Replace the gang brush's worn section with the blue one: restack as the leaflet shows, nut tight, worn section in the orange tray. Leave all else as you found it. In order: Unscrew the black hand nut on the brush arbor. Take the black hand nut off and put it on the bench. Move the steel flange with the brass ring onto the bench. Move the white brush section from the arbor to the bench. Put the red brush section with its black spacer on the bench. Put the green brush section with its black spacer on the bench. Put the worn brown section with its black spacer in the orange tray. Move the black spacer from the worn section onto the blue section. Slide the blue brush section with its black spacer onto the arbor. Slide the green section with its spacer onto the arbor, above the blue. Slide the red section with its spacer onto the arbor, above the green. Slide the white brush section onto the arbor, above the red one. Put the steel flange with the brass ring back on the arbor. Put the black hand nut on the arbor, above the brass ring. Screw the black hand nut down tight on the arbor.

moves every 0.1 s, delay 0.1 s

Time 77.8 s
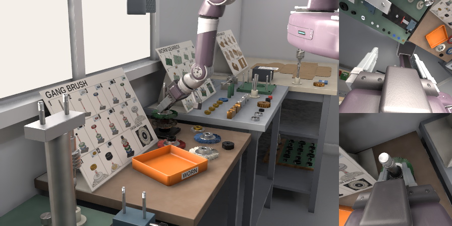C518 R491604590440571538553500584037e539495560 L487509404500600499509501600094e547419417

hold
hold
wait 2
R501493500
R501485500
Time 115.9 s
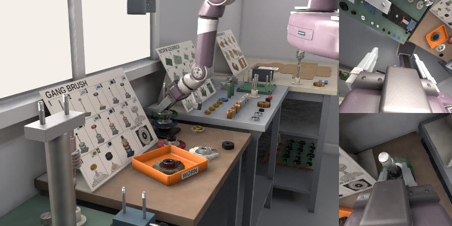C518 R491604591440571538554500584037e539496560 L487509404500600499509501600094e547419417

hold
R501500499500499500526
hold
hold
hold
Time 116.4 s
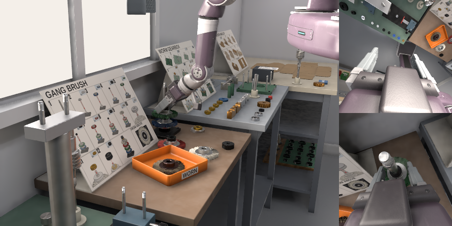C518 R491604590440571538553500585063e539496560 L487509404500600499509501600094e547419417

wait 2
R502493500
R504487498
R511481493
R517478487
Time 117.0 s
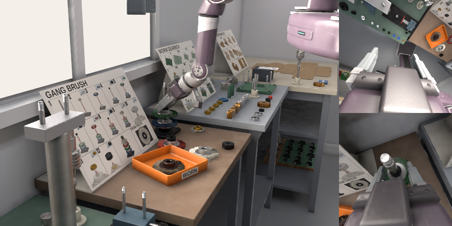C518 R492601590440571538553500585063e539491560 L487509404500600499509501600094e547419417

R520481480500499500500
R518489474500497500500
R510504468500495500500
R502517462500492500500
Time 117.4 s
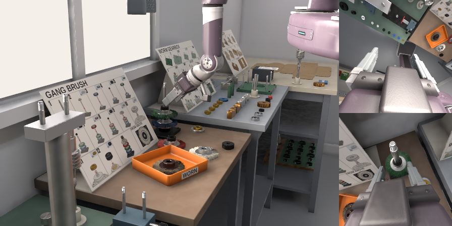C518 R500595581439571536551500586063e539486557 L487509404500600499509501600094e547419417

R497525458500490500500
R497527458500490500500
R498526463500491500500
R499523470500492500500
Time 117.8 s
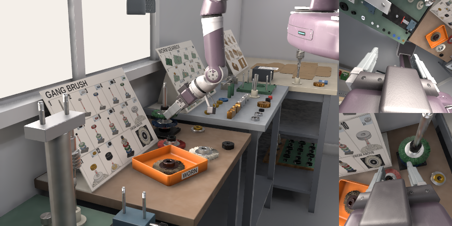C518 R499605564435571528539499592063e536497547 L487509404500600499509501600094e547419417

R499517482499495501500
R500512491499497501500
R501506497
hold
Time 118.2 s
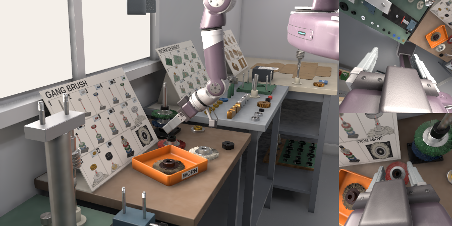C518 R498612557433570523533500594063e536503544 L487509404500600499509501600094e547419417

hold
hold
hold
R501506500
R501512500
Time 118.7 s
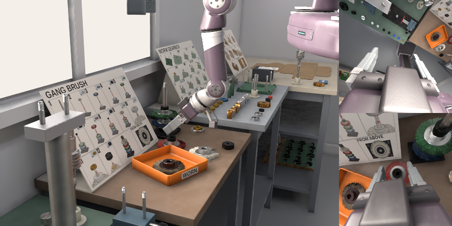C518 R498613557433570523533500594063e536504544 L487509404500600499509501600094e547419417

R501517500
R501518500
R501516500
R501511500
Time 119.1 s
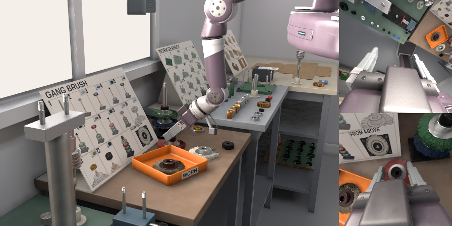C518 R498621557433571523533500594063e538511544 L487509404500600499509501600094e547419417

R501505499
hold
R501499500
R501500500500500499460
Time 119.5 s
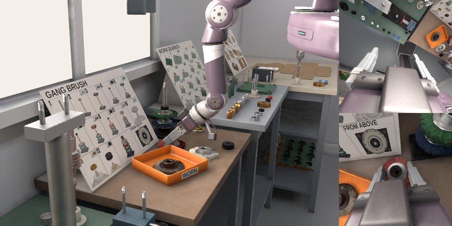C518 R498623557433570523533500594063e538513543 L487509404500600499509501600094e547419417

R501500500500500499460
R501499500500500500460
R501498500500500501490
R501498500500500500490
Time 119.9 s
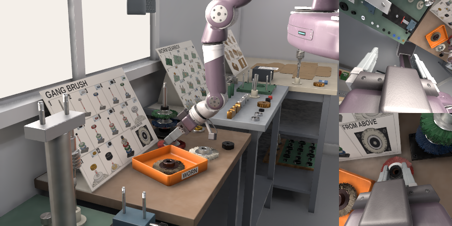C518 R498623557433571523533500594037e538513543 L487509404500600499509501600094e547419417

R501499500500500500490
hold
hold
hold
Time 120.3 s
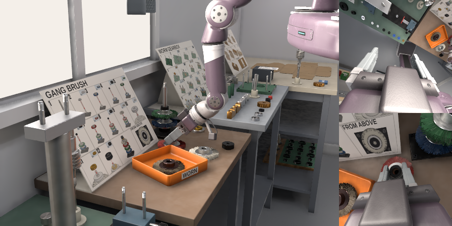C518 R498623557433571523533500594037e538513543 L487509404500600499509501600094e547419417

hold
R500492500
R500484500
R500471500e489472504
R501459500e489461503 Le498500500
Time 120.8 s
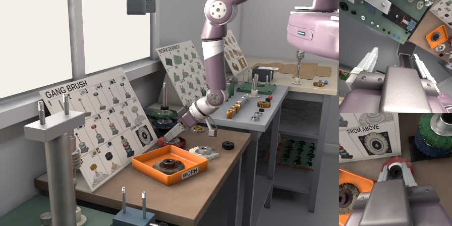C518 R498617557434571523533500594037e536506544 L487509404500600499509501600094e547419417

R500450501
R500446500
R499443500
R499443500
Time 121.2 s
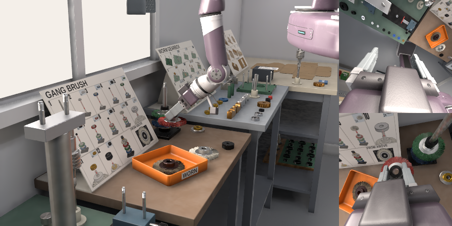C518 R498595557434571523533500594037e534485545 L487509404500600499509501600094e547419417

R500444501
R500446501
R499456504500501500500
R498468508500502500500
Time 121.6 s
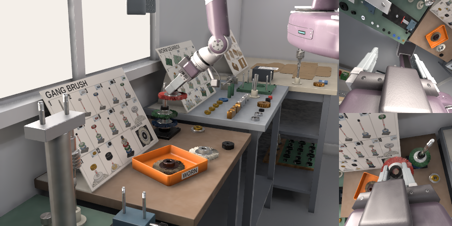C518 R498574558434571523533500594037e537463544 L487509404500600499509501600094e547419417

R497479514500504501500
R496485521501505501500
R495491532501507500500
R493495542500509500500
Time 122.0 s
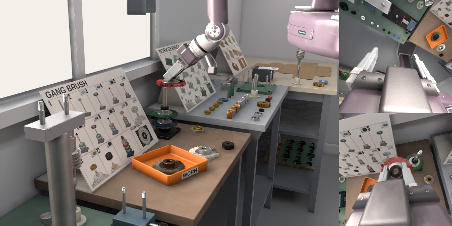C518 R496567566435571528540500592037e540458548 L487509404500600500509501600094e547419417

R492497548500510500500
R493498547500509500500
R494499539500507500500
R496500529501505501500
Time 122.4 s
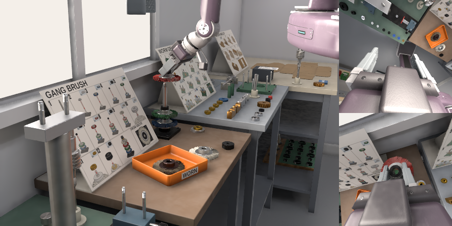C518 R492567586439571536551500586037e542459556 L487509405500600499509501600094e547419417

R498502516501503500500
R499502508500502500500
hold
R501499500
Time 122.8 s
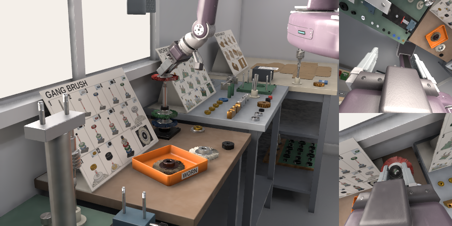C518 R491569590441571538554500584037e542461558 L487509404500600499509501600094e547419417

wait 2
R502502500
R502505500
R502508499
R501510499
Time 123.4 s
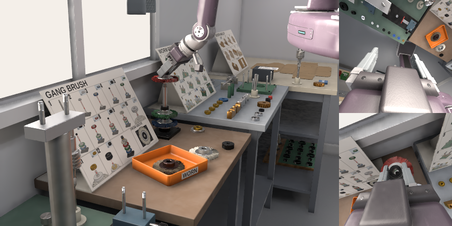C518 R491571590441571538554500584037e542463559 L487509404500600499509501600094e547419417

R501510499
R502510499
R502510499
R502511499
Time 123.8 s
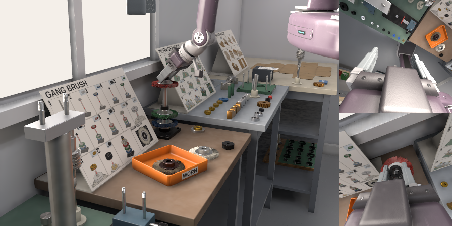C518 R492576590441571538554500584037e541468560 L487509404500600499509501600094e547419417

R501512500
R501516500
R501523499
R501529499
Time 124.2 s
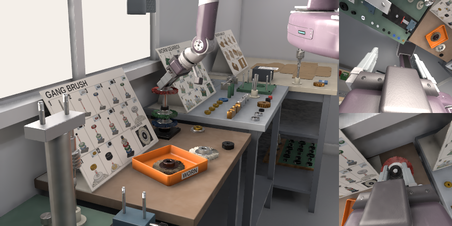C518 R491584590441571538554500584037e539476560 L487509404500600499509501600094e547419417

R501527499
R501520499
R501513499
R501508499
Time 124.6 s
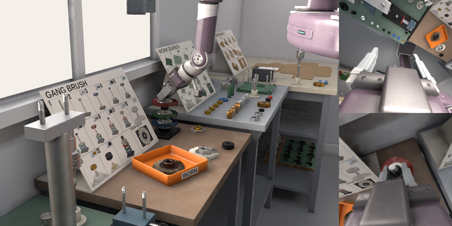C518 R491594590441571538554500584037e539485560 L487509405500600499509501600094e547419417

R501504500
hold
hold
hold
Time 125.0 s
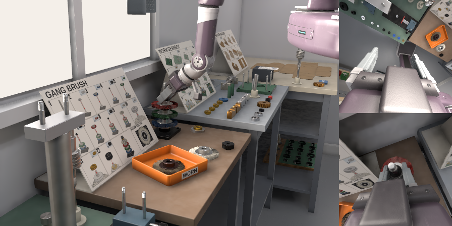C518 R491595590440571538554500584037e539487561 L487509404500600499509501600094e547419417

R501500500500500500525
hold
hold
hold
hold
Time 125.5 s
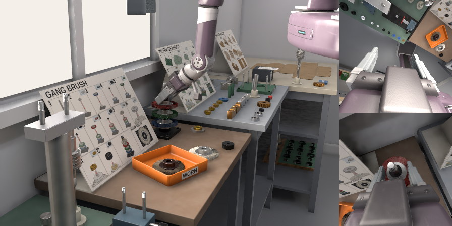C518 R491595590440571538554500584062e539487561 L487509404500600499509501600094e547419417

hold
R502493498
R505486497
R513479492
R521476486
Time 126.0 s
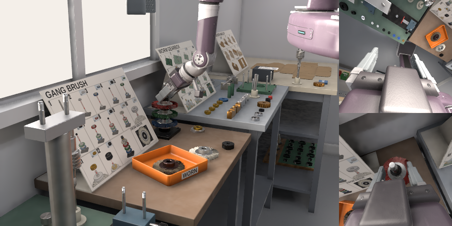C518 R494590589440571538554500584062e539481560 L487509404500600499509501600094e547419417

R524481481
R522490478499499498500
R519501476496497494500
R517510475493496489500
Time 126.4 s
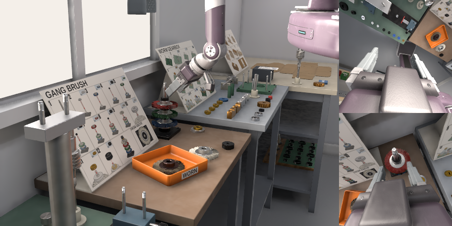C518 R503586580442574535552500585062e540474558 L487509404500600499509501600094e547419417

R517517472492496486500
R518520468492495485500
R521522465491494485500
R521522464492493485500
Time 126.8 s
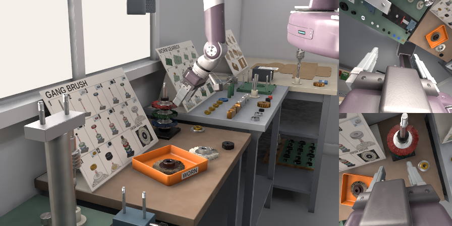C518 R510594568457588522546500589062e538474554 L487509404500600499509501600094e547419417

R521522464492493485500
R521521465492493484500
R521521465493493484500
R521520466493492484500
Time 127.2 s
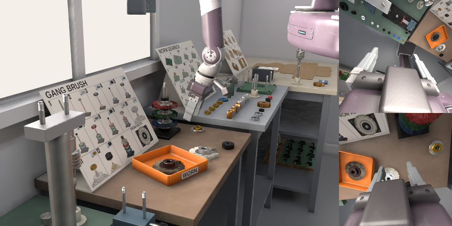C518 R519603553477597510536499593062e533478547 L487509404500600499509501600094e547419417

R519518470494492485500
R516515474495493486500
R513513479496494489500
R510512484497495492500
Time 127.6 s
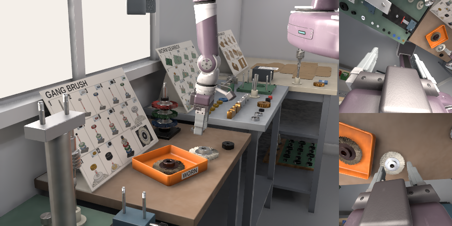C518 R526611542496600502526499596062e530483540 L487509404500600499509501600094e547419417

R508512489498497496500
R505512493499498499500
hold
R501502499
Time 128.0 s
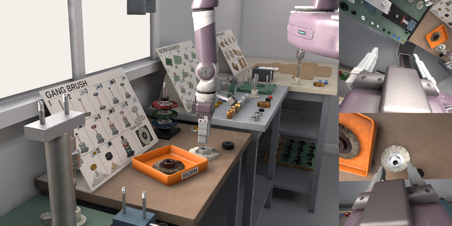C518 R528615538500600500523500597062e530488538 L487509404500600499509501600094e547419417

R501499500500500500500
hold
hold
hold
R501505500
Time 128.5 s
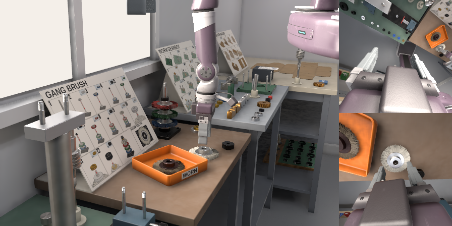C518 R528615538500600500523500597062e530488538 L487509404500600499509501600094e547419417

R501512500
R501517501
R501518501
R501516500
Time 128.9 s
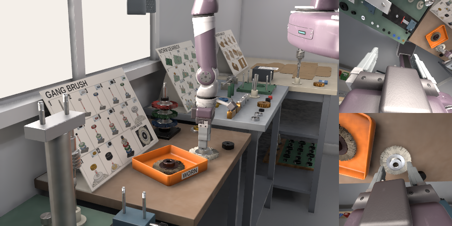C518 R528621539500600500523500597062e530495538 L487509404500600500509501600094e547419417

R501512500
R501506500
hold
R500499500
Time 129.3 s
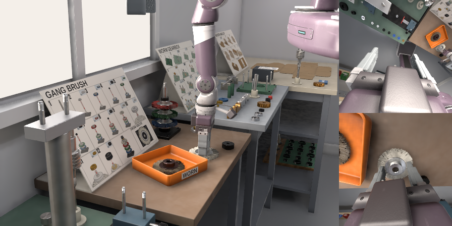C518 R528625539500600500523500597062e530498538 L487509404500600499509501600094e547419417

R500499500500500500460
R500499500500500500460
R501499500500500500460
R501499500500500501463
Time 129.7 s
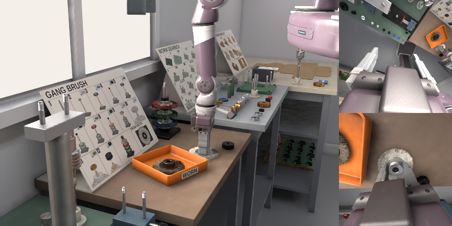C518 R528625539500600500523500597037e530498538 L487509404500600499509501600094e547419417

hold
hold
hold
R501493500
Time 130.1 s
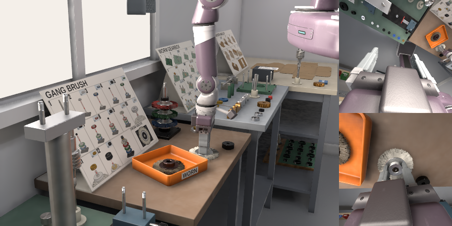C518 R528625538500600500523500597037e530498538 L487509404500600499509501600094e547419417

R500484501
R498471504500501500500
R495460509
R490454517500504499500
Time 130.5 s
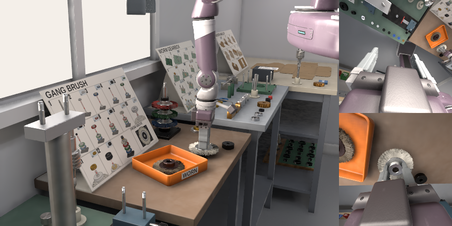C518 R527617540499600500524500597037e530487540 L487509404500600499509501600094e547419417

R486453523500506499500
R483453527500507499500
R482454528500507500500
R482454529500507500500
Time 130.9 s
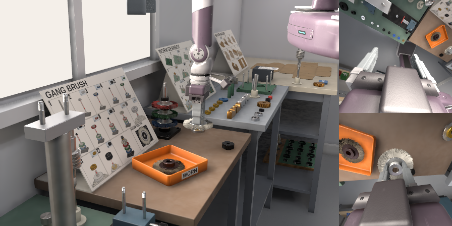C518 R521597549500600500532500595037e532469546 L487509404500600500509501600094e547419417

R481454530500507500500
R479456533500507499500
R477461536500508499500
R475467540500508500500
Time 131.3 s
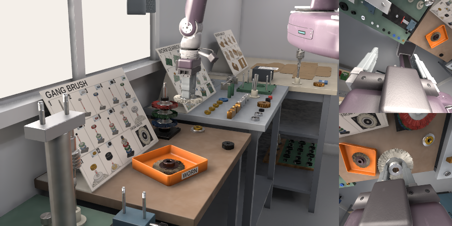C518 R512579562500600500541500591037e537456552 L487509404500600500509501600094e547419417

R473474542500507500500
R472483543500506500500
R473490542501505501500
R478496535501505501500
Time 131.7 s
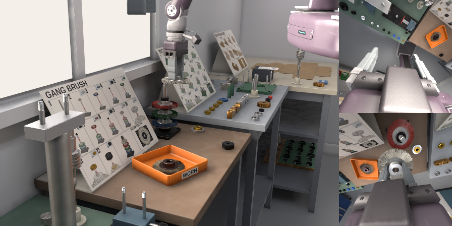C518 R500570579501600499550500587037e537459559 L487509404500600499509501600094e547419417

R485500524501504501500
R491502514
R496502507
R499501502
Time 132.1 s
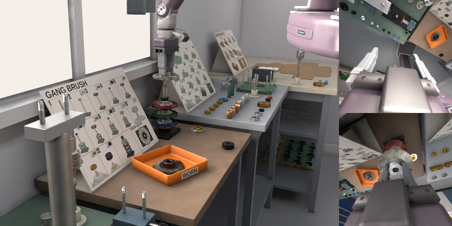C518 R494571589500600500554500584037e536465562 L487509405500600499509501600094e547419417

hold
hold
hold
hold
R501502499
